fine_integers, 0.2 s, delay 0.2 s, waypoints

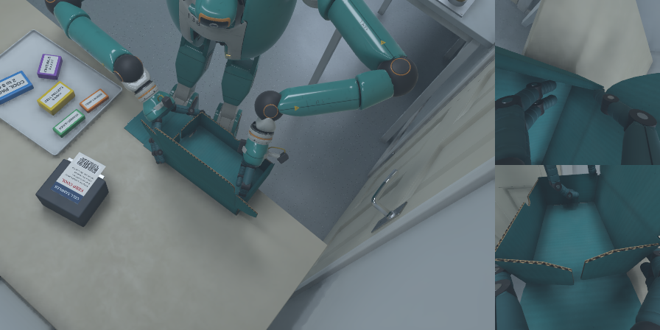R 448 62 884, 29 82 -50, 94 -33 1, 126, tips 0 -92 134, 12 91 135, -12 91 135. L 536 257 919, 60 6 -80, 79 11 60, 50, tips 0 31 145, 12 -37 147, -12 -37 146. Base. Camera 992 248 1963, -45 0 -89, -34 93 17
44818,6238,88352,-18852,-13415,-10946,12610,0,-9212,13450,1151,9112,13536,-1152,9133,13484,53617,25664,91864,17352,19775,6454,5040,0,3070,14517,1151,-3702,14654,-1152,-3659,14610,0,0,0

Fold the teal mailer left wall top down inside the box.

44751,6165,88163,-18834,-13397,-10946,12579,0,-9179,13475,1152,9205,13508,-1152,9125,13476,53536,25606,91588,17490,19755,6381,5451,0,3519,14533,1152,-3739,14657,-1152,-3609,14615,0,41,-1
